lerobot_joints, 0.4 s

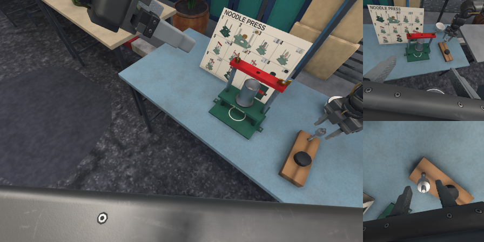R joints 104 65 -127 100 -66 2 17, 446 -508 119, -1 0 -100, -96 -28 1, 50. L joints 121 36 -70 138 -62 5 -30, 402 41 512, 38 -67 -64, -86 -50 2, 110. Torso joints 708. Base. Camera 119 4 668, 52 3 -85, 6 -100 0
{"right_j1.pos": 104.2, "right_j2.pos": 65.3, "right_j3.pos": -126.5, "right_j4.pos": 100.1, "right_j5.pos": -66.1, "right_j6.pos": 2.1, "right_j7.pos": 16.9, "right_grip.pos": 46, "left_j1.pos": 121.5, "left_j2.pos": 35.7, "left_j3.pos": -70.0, "left_j4.pos": 137.5, "left_j5.pos": -62.3, "left_j6.pos": 5.1, "left_j7.pos": -29.7, "left_grip.pos": 100, "t1.pos": 707.5, "forward.pos": 0.0, "left.pos": 0.0, "turn_left.pos": 0.0}

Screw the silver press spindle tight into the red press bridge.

{"right_j1.pos": 102.0, "right_j2.pos": 64.9, "right_j3.pos": -126.6, "right_j4.pos": 99.2, "right_j5.pos": -64.0, "right_j6.pos": 1.3, "right_j7.pos": 16.4, "right_grip.pos": 46, "left_j1.pos": 121.5, "left_j2.pos": 35.7, "left_j3.pos": -70.0, "left_j4.pos": 137.5, "left_j5.pos": -62.3, "left_j6.pos": 5.1, "left_j7.pos": -29.7, "left_grip.pos": 100, "t1.pos": 707.7, "forward.pos": 0.1, "left.pos": 0.0, "turn_left.pos": 0.0}
